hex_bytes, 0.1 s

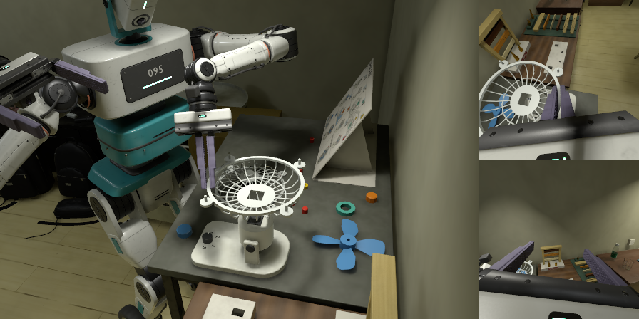R -297 272 609, 85 15 -50, -52 14 -84, 128. L -104 542 743, 3 79 -61, -100 1 -4, 7. Base. Camera 773, -3 54 84, 100 6 0

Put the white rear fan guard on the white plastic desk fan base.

80080080080080080000079E80C88C800800800FFF800800800
